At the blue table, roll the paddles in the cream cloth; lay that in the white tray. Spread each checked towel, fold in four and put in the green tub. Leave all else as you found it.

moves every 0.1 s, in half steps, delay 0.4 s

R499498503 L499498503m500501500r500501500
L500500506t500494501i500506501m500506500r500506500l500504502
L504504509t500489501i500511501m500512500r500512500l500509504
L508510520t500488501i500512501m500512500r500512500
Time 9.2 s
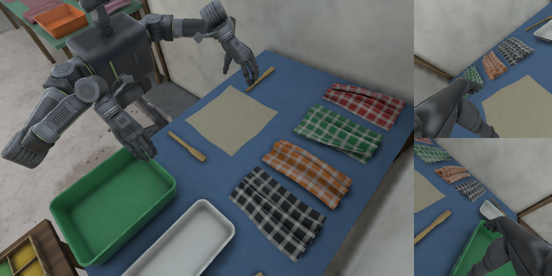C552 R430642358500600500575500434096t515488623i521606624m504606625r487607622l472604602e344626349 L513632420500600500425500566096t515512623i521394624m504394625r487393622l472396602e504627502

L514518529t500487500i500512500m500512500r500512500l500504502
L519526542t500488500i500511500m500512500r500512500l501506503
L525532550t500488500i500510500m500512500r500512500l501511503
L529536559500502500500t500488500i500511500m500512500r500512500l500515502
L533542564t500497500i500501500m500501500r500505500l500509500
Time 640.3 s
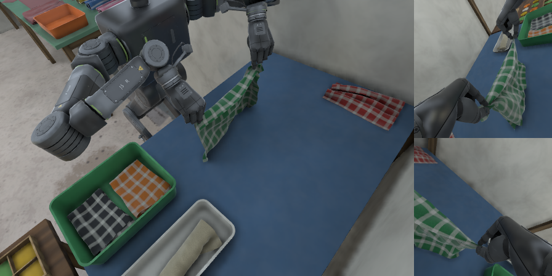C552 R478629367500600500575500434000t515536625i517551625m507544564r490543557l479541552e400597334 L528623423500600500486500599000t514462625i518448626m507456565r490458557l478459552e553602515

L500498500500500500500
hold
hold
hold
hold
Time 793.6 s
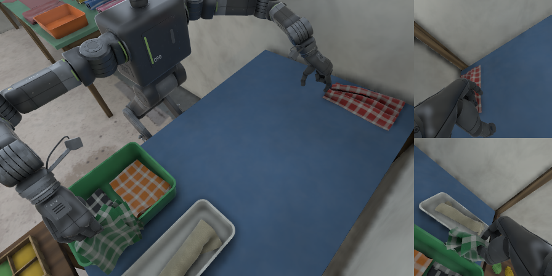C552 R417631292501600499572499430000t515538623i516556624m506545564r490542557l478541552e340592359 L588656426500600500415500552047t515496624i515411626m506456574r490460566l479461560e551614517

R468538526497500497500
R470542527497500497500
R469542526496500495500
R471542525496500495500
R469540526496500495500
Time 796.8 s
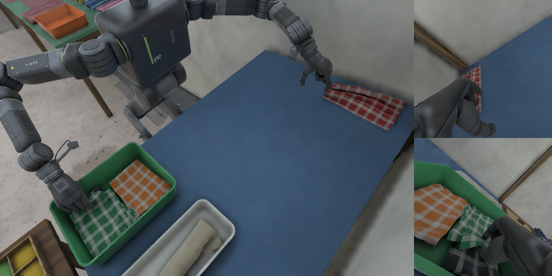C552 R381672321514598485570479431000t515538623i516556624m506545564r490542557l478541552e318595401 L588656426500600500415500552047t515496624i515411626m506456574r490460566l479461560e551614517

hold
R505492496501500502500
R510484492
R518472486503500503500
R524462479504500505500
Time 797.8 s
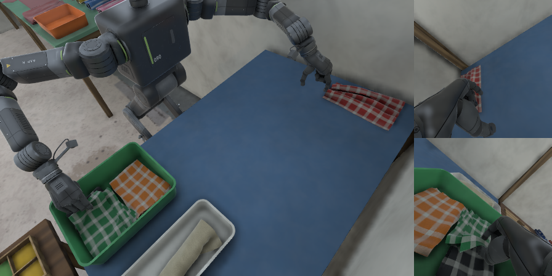C552 R384665317512598487570482431000t515538623i516556624m506545564r490542557l478541552e320589395 L588656426500600500415500552047t515496624i515411626m506456574r490460566l479461560e551614517

R542438461505500507500
R542438461505500507500
R541442464507500506500
R538446467505500507500
R533452471504500505500
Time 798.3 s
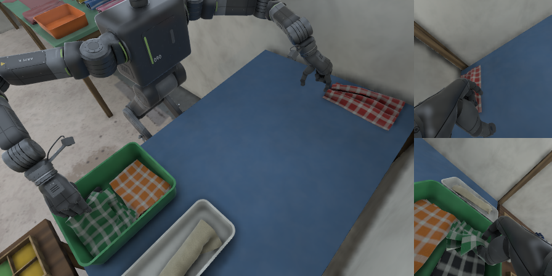C552 R393652309508599492571489430000t515538623i516556624m506545564r490542557l478541552e323585386 L588656426500600500415500552047t515496624i515411626m506456574r490460566l479461560e551614517

R529456475504500505500
R527460476503500503500
R526464479502500504500
R524468479502500504500
R523472482503500503500
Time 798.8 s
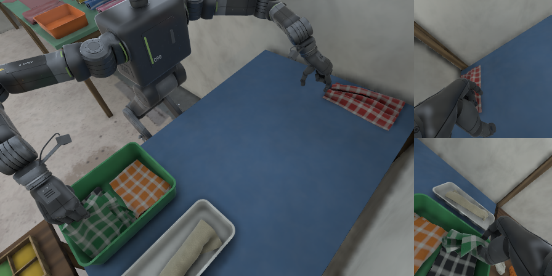C552 R401640302503600497571495430000t515538623i516556624m506545564r490542557l478541552e328586375 L588656426500600500415500552047t515496624i515411626m506456574r490460566l479461560e551614517

R521474483
R516478487501500502500
R513482490501500502500
hold
hold
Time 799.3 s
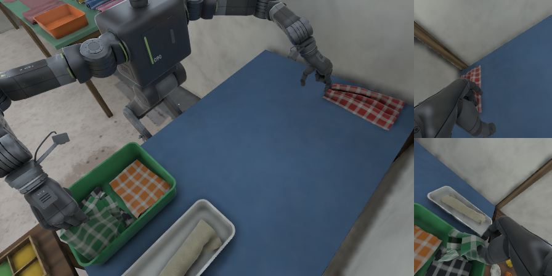C552 R407633296501600499571499430000t515538623i516556624m506545564r490542557l478541552e333588367 L588656426500600500415500552047t515496624i515411626m506456574r490460566l479461560e551614517

R501498502
hold
hold
hold
hold
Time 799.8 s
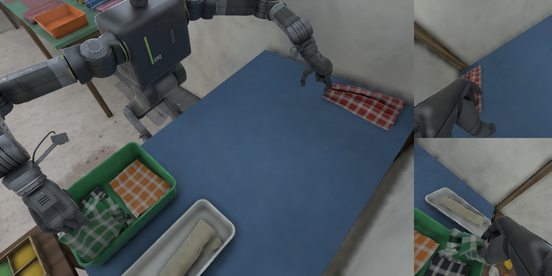C552 R408631295500600500571500430000t515538623i516556624m506545564r490542557l478541552e334589365 L588656426500600500415500552047t515496624i515411626m506456574r490460566l479461560e551614517

hold
hold
hold
hold
hold
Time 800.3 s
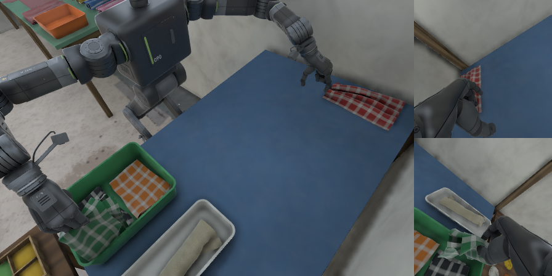C552 R408631295500600500571500430000t515538623i516556624m506545564r490542557l478541552e334589365 L588656426500600500415500552047t515496624i515411626m506456574r490460566l479461560e551614517

hold
hold
hold
hold
R495502515
R488508529
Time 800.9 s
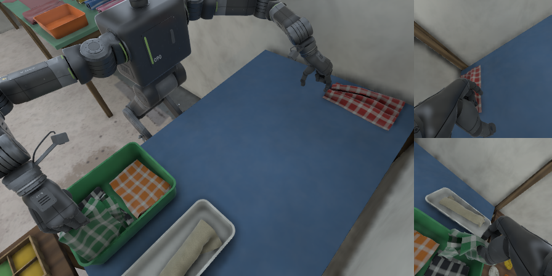C552 R408631295500600500571500430000t515538623i516556624m506545564r490542557l478541552e334589365 L588656426500600500415500552047t515496624i515411626m506456574r490460566l479461560e551614517

R478520546
R470532553
R462552559499500498500e464486560
R456568557497500497500e464488565
R450578553496500495500e467490566
R447584550495500493500e472490563
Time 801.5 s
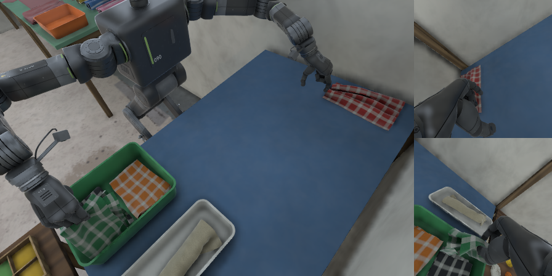C552 R405634301500600500571500430000t515538623i516556624m506545564r490542557l478541552e330586372 L588656426500600500415500552047t515496624i515411626m506456574r490460566l479461560e551614517

R443586545492500492500e477496559
R444584543492500492500e479502554
R446574537e483508544
R452568535497500497500
R458554528497500497500
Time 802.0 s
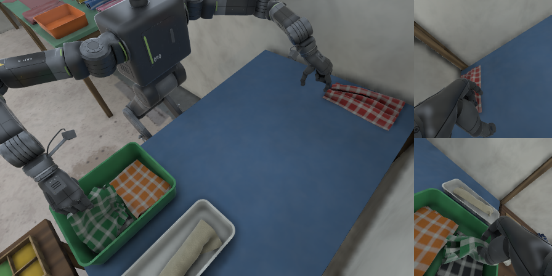C552 R394652314504600496571495430000t515538623i516556624m506545564r490542557l478541552e323584388 L588656426500600500415500552047t515496624i515411626m506456574r490460566l479461560e551614517

R466542523496500495500
R475530517
R481520512497500497500
R492508506
hold
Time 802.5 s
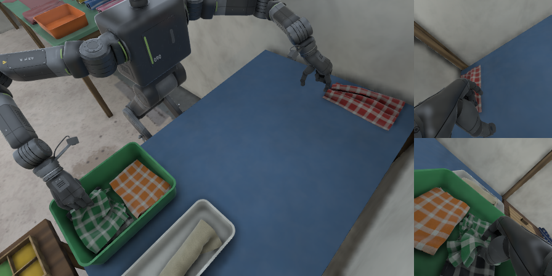C552 R382668322508599492571488430000t515538623i516556624m506545564r490542557l478541552e319587397 L588656426500600500415500552047t515496624i515411626m506456574r490460566l479461560e551614517

hold
hold
R506490498
R510480494
R517466484503500501500
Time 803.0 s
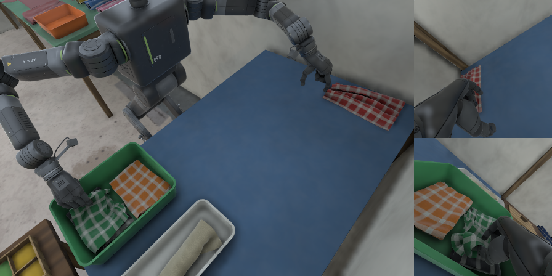C552 R379672324510599490570486430000t515538623i516556624m506545564r490542557l478541552e318591401 L588656427500600500415500552047t515496624i515411626m506456574r490460566l479461560e551614517

R523456477503500503500
R528448473
R530444473502500504500
R532440472504500505500
R533438471504500505500
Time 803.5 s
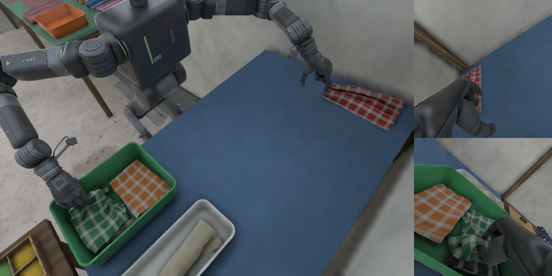C552 R381668322510599491570487430000t515538623i516556624m506545564r490542557l478541552e319587398 L588656427500600500415500552047t515496624i515411626m506456574r490460566l479461560e551614517

R538432467504500505500
R540428462504500505500
R542422461504500505500
R540422462504500505500e518508454
R539418464504500505500
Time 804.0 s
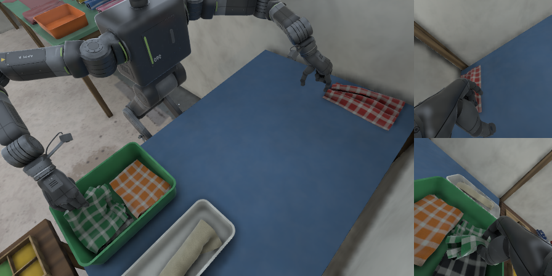C552 R388654315506600494571491430000t515538623i516556624m506545564r490542557l478541552e322582391 L588656426500600500415500552047t515496624i515411626m506456574r490460566l479461560e551614517

R536416466504500505500
R534414467503500503500
R534414467503500503500
R534426467
R535436464501500502500
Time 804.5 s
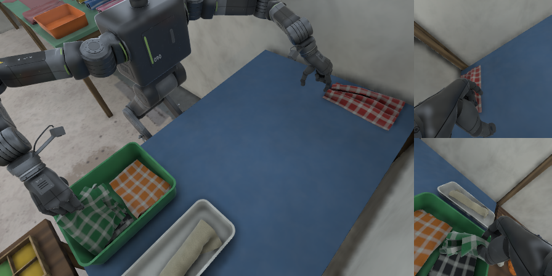C552 R397635306502600498571497430000t515538623i516556624m506545564r490542557l478541552e326583379 L588656426500600500415500552047t515496624i515411626m506456574r490460566l479461560e551614517

R534454462
R538464461
R540472460
R542476459
R540482460
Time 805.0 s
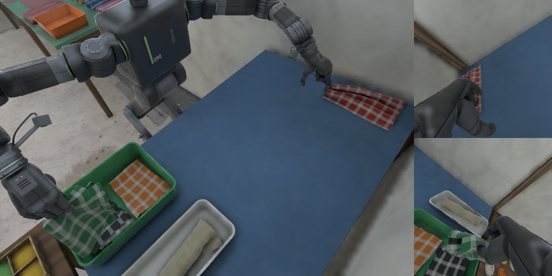C552 R405618297500600500571500430000t515538623i516556624m506545564r490542557l478541552e334586366 L588656426500600500415500552047t515496624i515411626m506456574r490460566l479461560e551614517

R538488461
R537494463
R535500464
R534506467
R532510467
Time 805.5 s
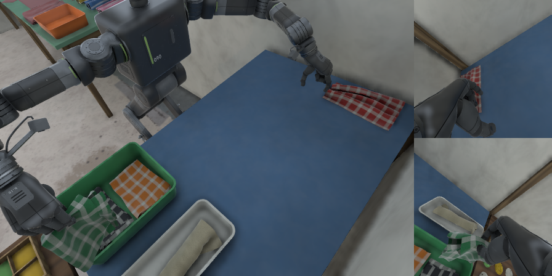C552 R414612287500600500571500430000t515538623i516556624m506545564r490542557l478541552e346593353 L588656426500600500415500552047t515496624i515411626m506456574r490460566l479461560e551614517

R527512471
R523516477
R516520487
R512526493
R507526495
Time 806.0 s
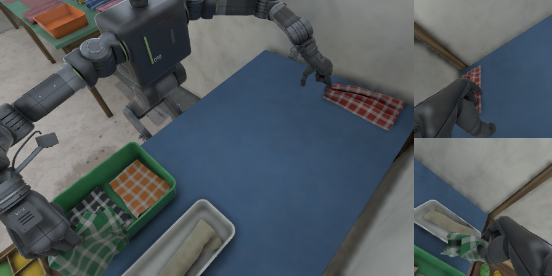C552 R422614278500600500571500430000t515538623i516556624m506545564r490542557l478541552e357598345 L589656426500600500415500552047t515496624i515411626m506456574r490460566l479461560e551614517

R504522498
R503512501
R501502502
hold
hold
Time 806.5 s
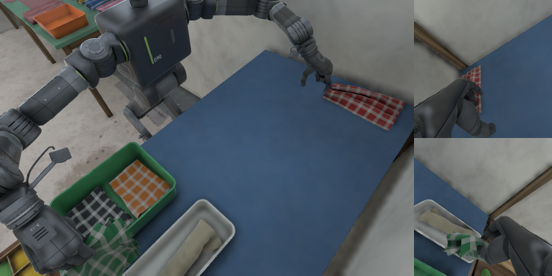C552 R425621274500600500571500430000t515538623i516556624m506545564r490542557l478541552e359600344 L589656426500600500415500552047t515496624i515411626m506456574r490460566l479461560e551614517

hold
hold
hold
R498496505
hold
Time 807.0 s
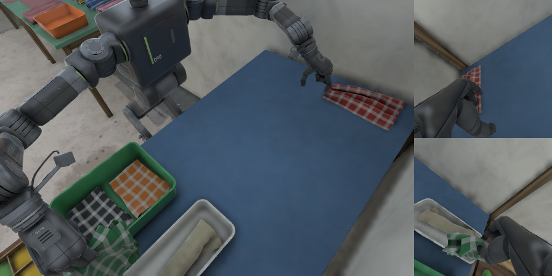C552 R426621274500600500571500430000t515538623i516556624m506545564r490542557l478541552e359600344 L589656426500600500415500552047t515496624i515411626m506456574r490460566l479461560e551614517

R498496505
hold
hold
hold
hold
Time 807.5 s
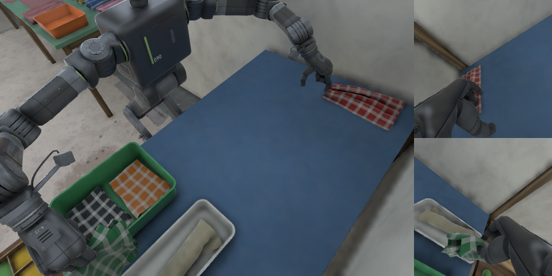C552 R425621274500600500571500430000t515538623i516556624m506545564r490542557l478541552e358600344 L589656426500600500415500552047t515496624i515411626m506456574r490460566l479461560e551614517

hold
hold
hold
hold
hold
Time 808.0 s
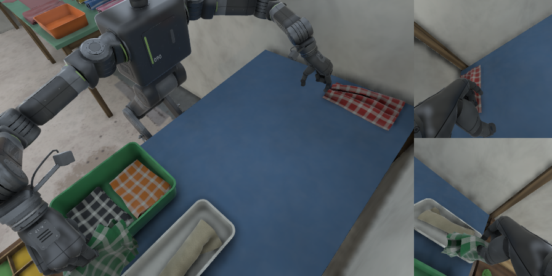C552 R425621275500600500571500430000t515538623i516556624m506545564r490542557l478541552e358600345 L589656426500600500415500552047t515496624i515411626m506456574r490460566l479461560e551614517

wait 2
R494508511
R488520518
R480528530
R479528537
R477526544
R479520548
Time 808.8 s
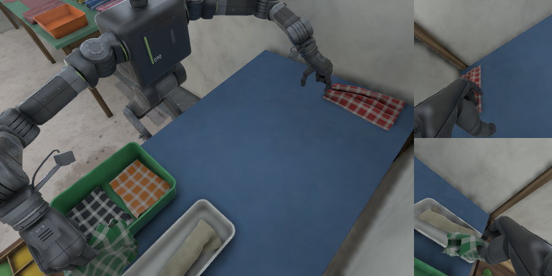C552 R424623276500600500571500430000t515538623i516556624m506545564r490542557l478541552e356599346 L589656426500600500415500552047t515496624i515411626m506456574r490460566l479461560e551614517

R478516550
R476514553
R472518553499500498500e454466547
R465522551498500496500
R458532550496500495500
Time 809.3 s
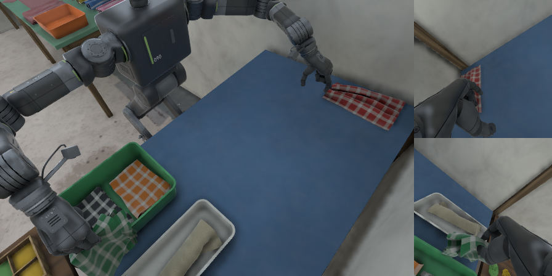C552 R419629286500600499571499430000t515538623i516556624m506545564r490542557l478541552e344592354 L588656426500600500415500552047t515496624i515411626m506456574r490460566l479461560e551614517

R452544550495500493500 L501498502
R448558547492500492500
R446566546492500492500
R443572545493500494500
R443572545495500493500
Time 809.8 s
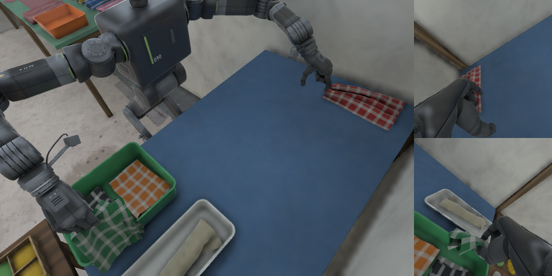C552 R410637298503600497571496430000t515538623i516556624m506545564r490542557l478541552e333582368 L588656426500600500415500552047t515496624i515411626m506456574r490460566l479461560e551614517

R443572545494498492500
R443568545492500492500
R443564545492500492500
R447558544493500494500
R453552539493500494500
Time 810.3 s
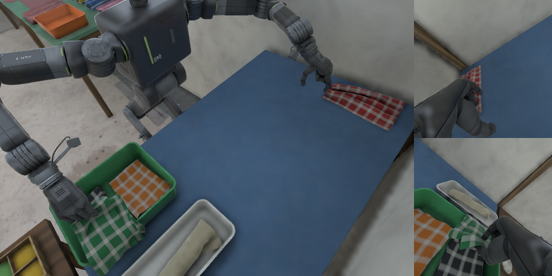C552 R397654309509599491571487430000t515538623i516556624m506545564r490542557l478541552e327577381 L588656426500600500415500552047t515496624i515411626m506456574r490460566l479461560e551614517

R458546535
R467536529497500497500
R472524522498498496500
R486512512
hold
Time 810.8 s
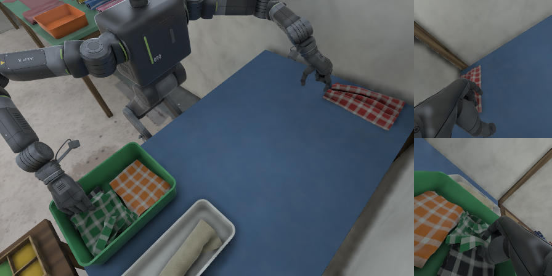C552 R385668318515598485569479431000t515538623i516556624m506545564r490542557l478541552e320586394 L588656426500600500415500552047t515496624i515411626m506456574r490460566l479461560e551614517

hold
R502498499
hold
hold
hold
